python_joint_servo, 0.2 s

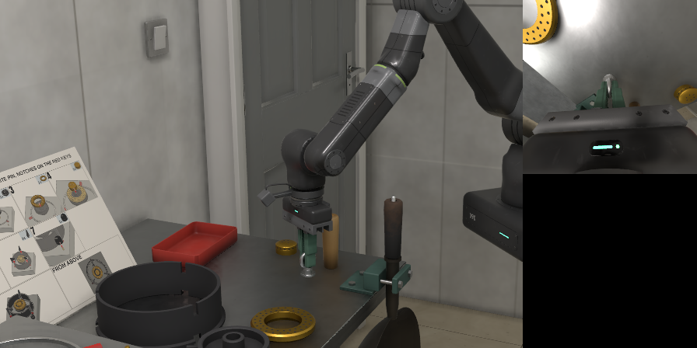R joints -13 55 77 0 49 1, 620 64 60, 0 -1 -100, 22 -98 1, 7. Torso joints 491. Base. Camera 1131 1500 688, -27 -92 -28, -96 29 -3
arm.servo_j([-0.231, 0.955, 1.340, -0.008, 0.849, 0.014])
arm.gripper.move(0.007)
torso.move(0.491)
base.move(0.000, 0.000, 0.000)

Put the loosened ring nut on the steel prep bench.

arm.servo_j([-0.229, 0.992, 1.344, -0.003, 0.800, 0.015])
arm.gripper.move(0.000)
